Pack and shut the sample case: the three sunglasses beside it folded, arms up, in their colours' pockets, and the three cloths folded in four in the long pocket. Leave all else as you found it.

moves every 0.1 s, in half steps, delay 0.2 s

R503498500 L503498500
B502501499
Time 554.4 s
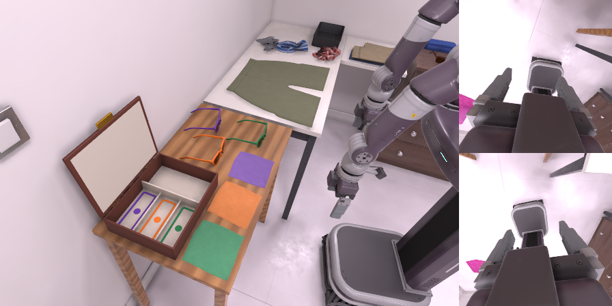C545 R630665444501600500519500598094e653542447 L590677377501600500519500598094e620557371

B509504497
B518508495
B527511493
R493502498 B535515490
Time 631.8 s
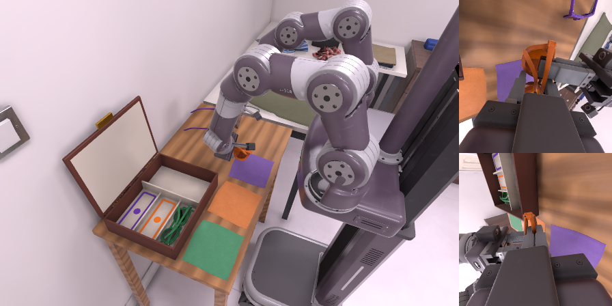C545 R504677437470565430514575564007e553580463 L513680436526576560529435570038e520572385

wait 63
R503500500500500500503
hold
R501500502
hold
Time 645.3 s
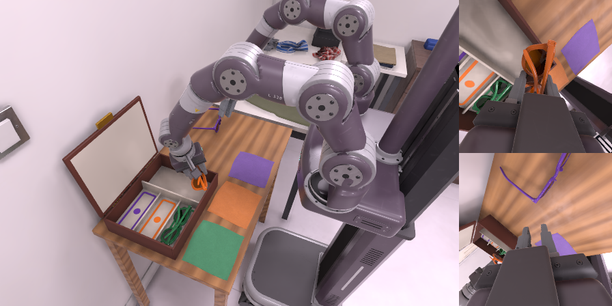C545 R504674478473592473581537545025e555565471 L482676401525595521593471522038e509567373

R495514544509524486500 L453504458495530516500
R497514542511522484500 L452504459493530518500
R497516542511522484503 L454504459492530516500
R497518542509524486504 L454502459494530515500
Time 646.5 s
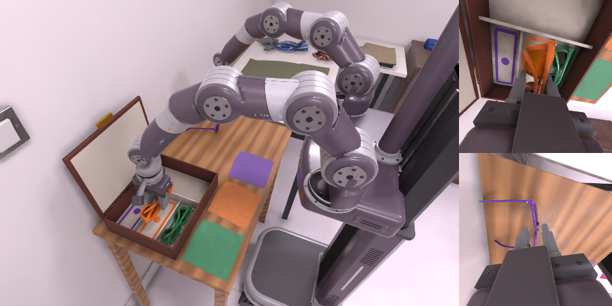C545 R501685505499600499600501502029e544578478 L453683376502600501593499463038e501575365

hold
L503498500
hold
hold
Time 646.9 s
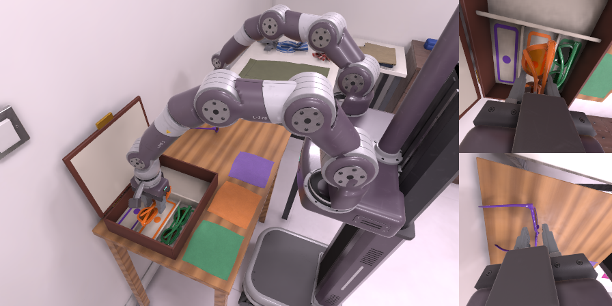C545 R501686506500600500600500501029e543580478 L452684375500600500592500461038e500577365

hold
R500498497
hold
hold
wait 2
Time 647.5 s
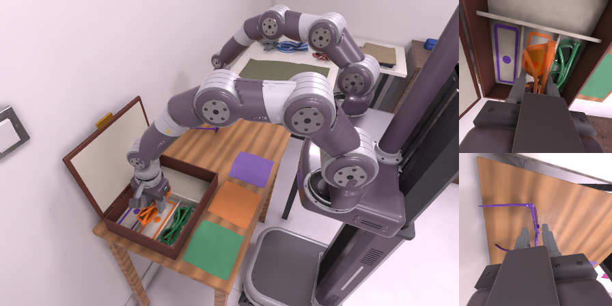C545 R500686505500600500600500501029e543580478 L452684375500600500592500461037e500577365

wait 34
L502506499
L500514500
L500524500501500502500
L498528501
L500532500
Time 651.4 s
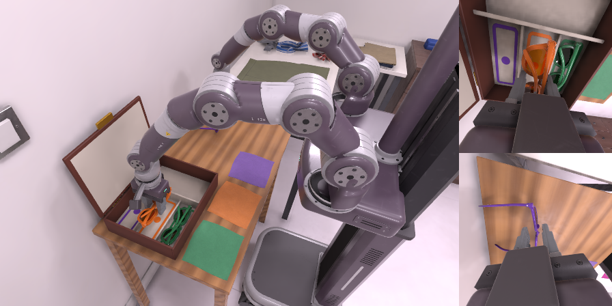C545 R500686505500600500600500501029e543580478 L452687375500600500592500461037e499578365

L500532500
L502534499
L502532499
L502526499
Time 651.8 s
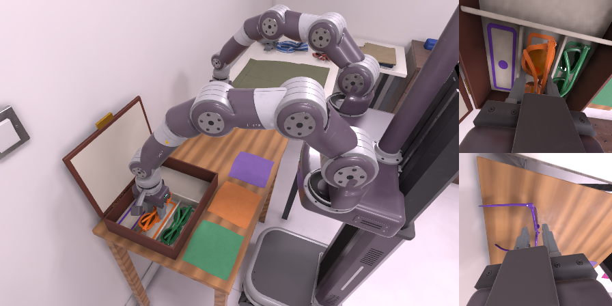C545 R500686505500600500600500501029e543580478 L452694375500600500592500461037e498584365

L503518500
L503508500
hold
hold
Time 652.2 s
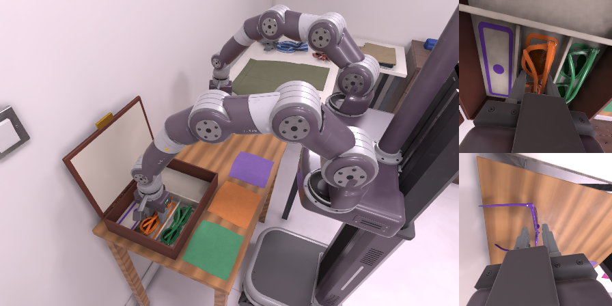C545 R500686505500600500600500501029e543580478 L452699375500600500592500461037e496588365

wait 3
L502500499
L502502499
L502502499
L502502499
